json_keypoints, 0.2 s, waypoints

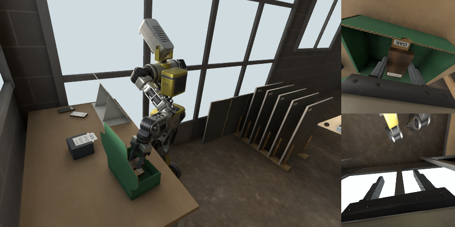R 290 -182 89, -8 2 -100, 20 98 1, 79. L -290 556 83, 6 34 -94, -98 18 0, 55. Base. Camera -804 997 736, 52 -70 -48, -77 -63 8
{"right": {"points": [299.8, -184.5, 208.7, 280.1, -230.5, 88.8, 300.3, -133.2, 89.4]}, "left": {"points": [-297.6, 516.0, 195.3, -327.2, 563.0, 82.5, -253.4, 549.5, 82.5]}, "base": [0.0, 0.0, 0.000]}

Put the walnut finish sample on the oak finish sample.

{"right": {"points": [300.9, -185.1, 208.5, 281.2, -231.1, 88.7, 301.3, -133.9, 89.2]}, "left": {"points": [-297.7, 515.9, 153.3, -322.2, 562.4, 40.6, -258.4, 550.1, 40.4]}, "base": [0.4, 0.0, 0.000]}
